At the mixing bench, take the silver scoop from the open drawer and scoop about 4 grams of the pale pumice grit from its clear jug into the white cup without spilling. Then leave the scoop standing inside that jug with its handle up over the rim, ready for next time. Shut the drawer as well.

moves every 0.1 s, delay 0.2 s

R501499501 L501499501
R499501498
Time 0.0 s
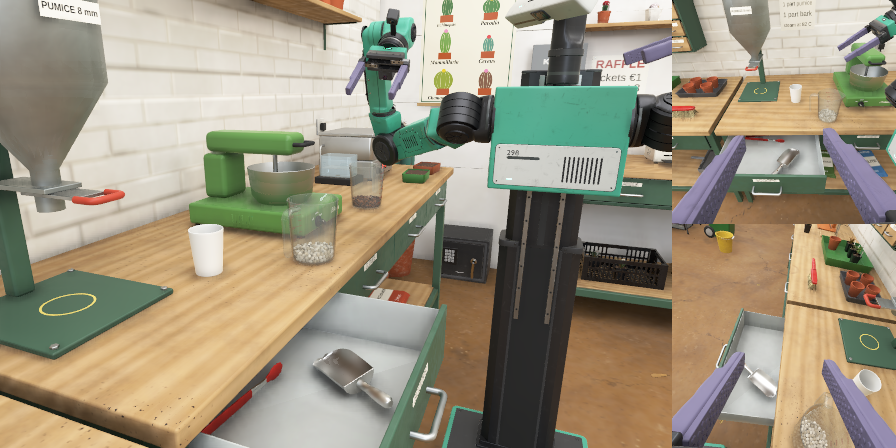C516 R516500498465556425407490536080e539534568 L599489418411535530531497595080e685528422

R497504494501499501500
R493508486504497502500
R488512477506496503500
R483517470508495504500
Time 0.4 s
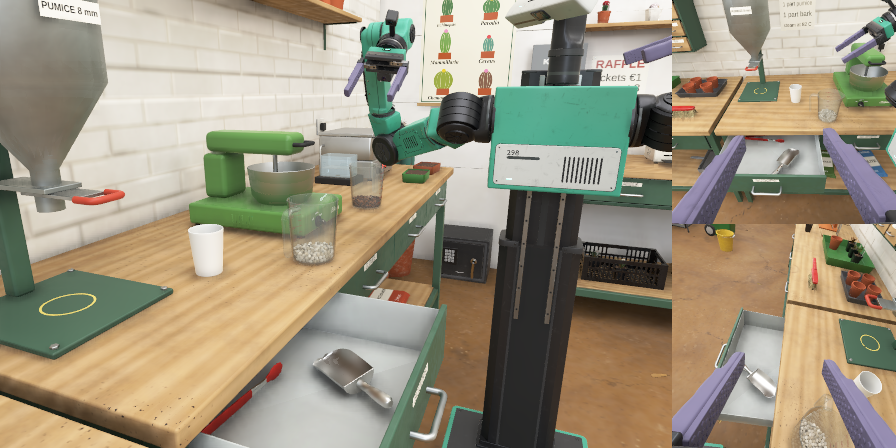C516 R515502496465557426407489535080e539534568 L599488418411535530531497595080e685528422

R481521465509494505500
R481524462509493505500
R482525462509493505500e480486489
R483528464510493506500
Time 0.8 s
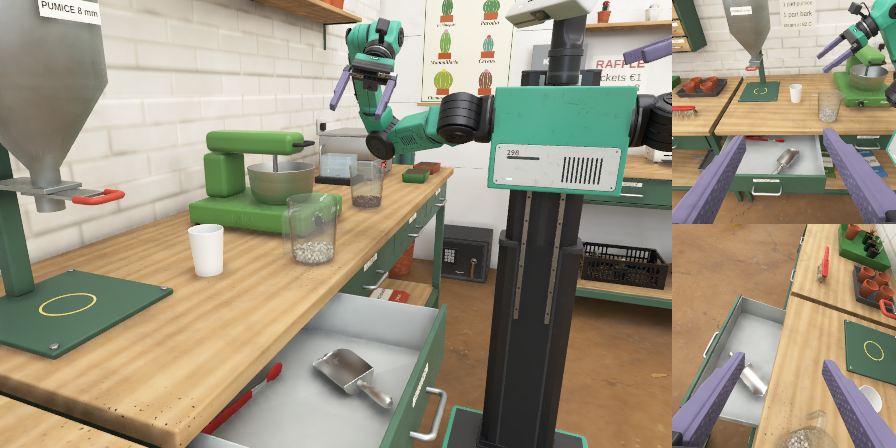C516 R506512479469566431405479523080e532528566 L599488418411535530531497595080e685528422

R486530465510492506500
R489533466510492506500
R492536468511493507500
R496538472511493507500
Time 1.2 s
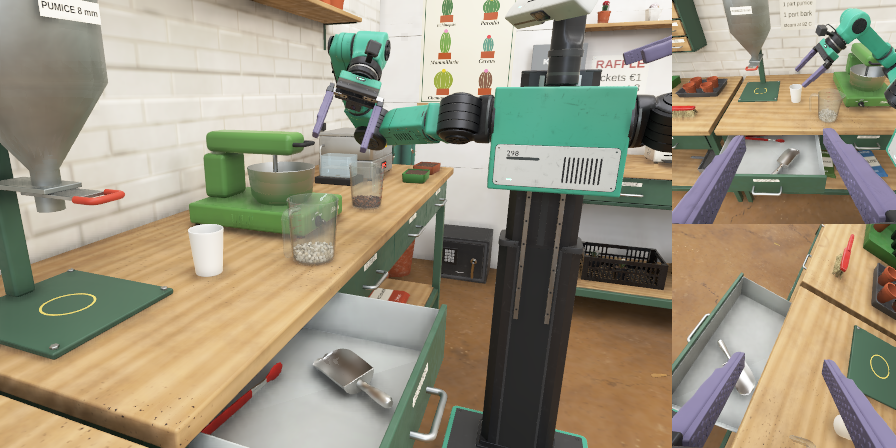C516 R499526463471574439405469507080e523521559 L599488418411535530531497595080e685528422

R501541475510492506500
R505543478510492506500
R508545481510492505500
R511545485510493505500
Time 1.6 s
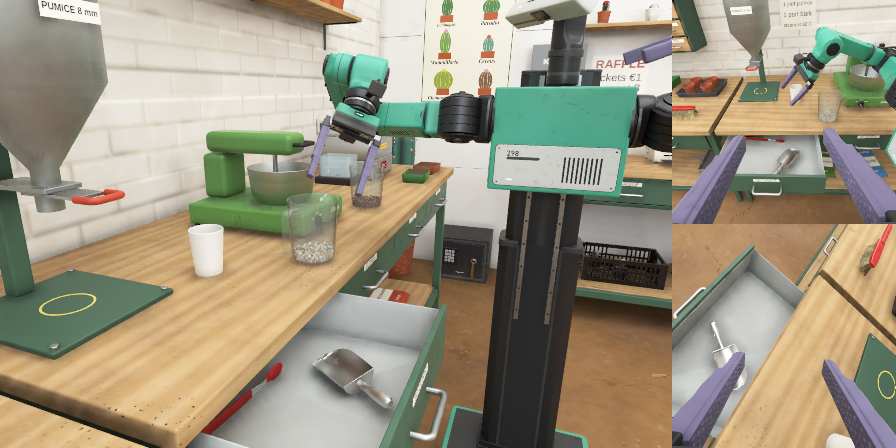C516 R498544451470581449409460490080e516515551 L599488418411535530531497595080e685528422

R514546488510493505500
R517546490509493505500
R519546493509493505500
R520546495509494505500
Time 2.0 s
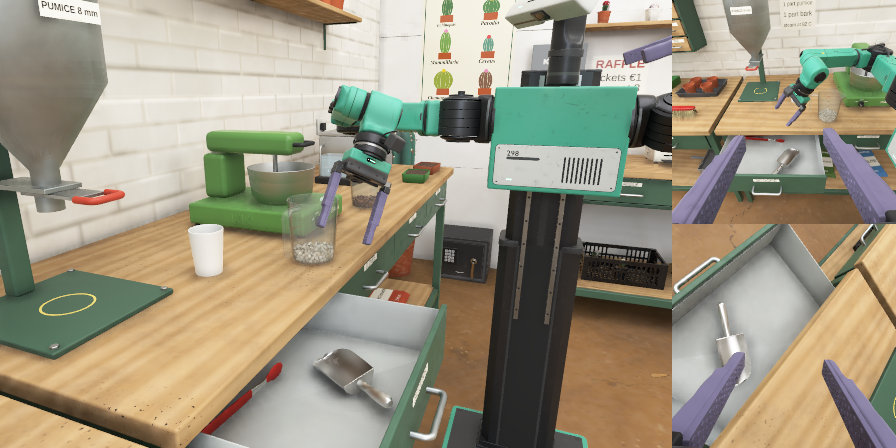C516 R503562446470585458413457476080e512514544 L599488418411535530531497595080e685528422

R521545496508494504500
R522544497508494504500e491505466
R523544498508494504500e494506462
R521541499507495504500e497506461
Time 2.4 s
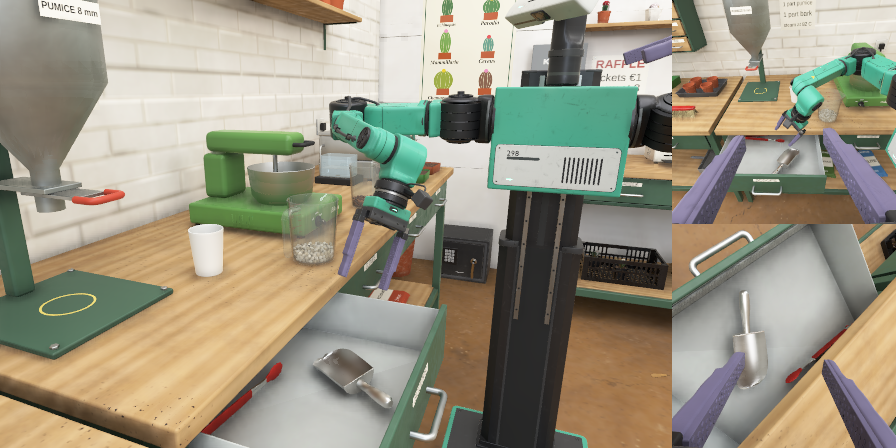C516 R513586443467589468420455460080e506515527 L599488418411535530531497595080e685528422

R519537500506495503500e499508467
R515527500505496502500
R510517501503498501500
R505508501501499501500
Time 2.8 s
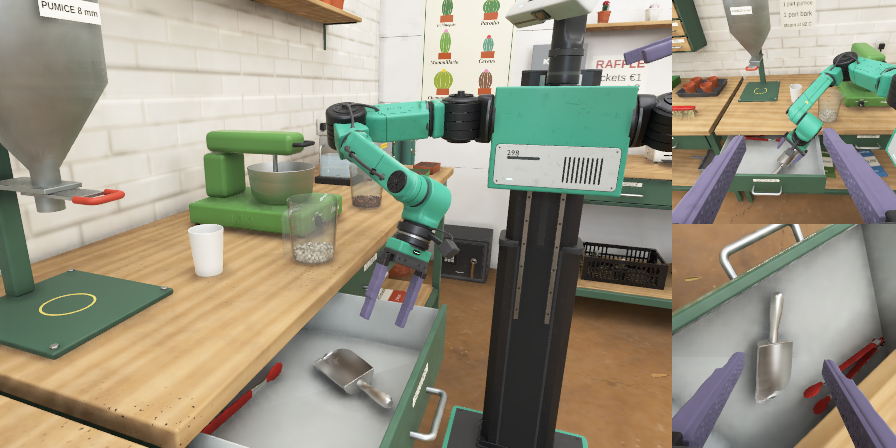C516 R521602442464590474425456450080e506519513 L599489418411535530531497595080e685528422

hold
hold
hold
hold
